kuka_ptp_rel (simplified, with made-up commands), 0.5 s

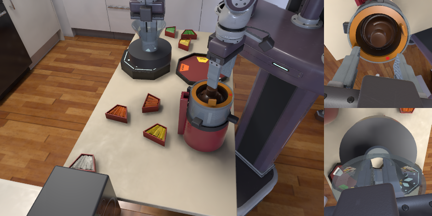R joints 13 8 20 118 0 35 -62, 360 -259 305, -1 0 -100, 76 -66 -1, 18. L joints -42 13 17 121 0 28 -36, 288 -17 277, 0 0 -100, -98 -19 0, 58. Torso joints 785. Base. Camera 709 297 678, -40 -56 -72, -81 58 0

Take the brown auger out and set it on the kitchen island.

R: PTP_REL {A1 -0.03, A2 -0.05, A3 0.01, A4 0.05, A5 -0.01, A6 -0.02, A7 0.05}
R: GRIP(22.0)
L: PTP_REL {A1 -0.67, A2 6.82, A3 3.70, A4 -3.13, A5 0.59, A6 -7.34, A7 0.14}
